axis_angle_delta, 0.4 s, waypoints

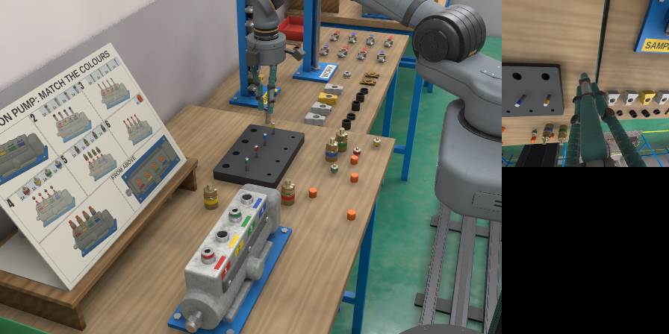R 611 -321 814, 0 0 -100, 69 -73 0, 20. Base. Camera 182 950 1512, 30 -78 -56, -94 -34 -3

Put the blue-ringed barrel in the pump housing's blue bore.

position: -0.4 1.2 2.7; gripper: 1.5
